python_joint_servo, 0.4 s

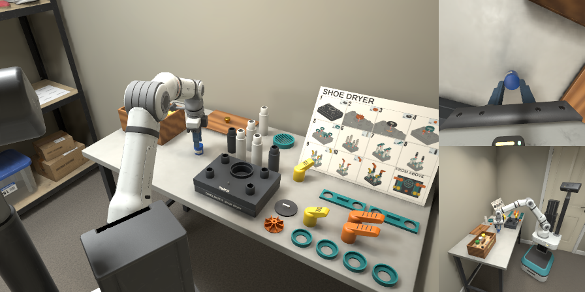R joints 46 35 81 0 64 87, 481 -443 57, 1 -1 -100, 73 -68 1, 33. Torso joints 305. Base. Camera -489 60 752, 71 -44 -55, -55 -83 -4
arm.servo_j([0.811, 0.603, 1.407, 0.000, 1.124, 1.513])
arm.gripper.move(0.033)
torso.move(0.305)
base.move(0.000, 0.000, 0.000)

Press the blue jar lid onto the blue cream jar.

arm.servo_j([0.811, 0.606, 1.407, 0.001, 1.121, 1.513])
arm.gripper.move(0.018)
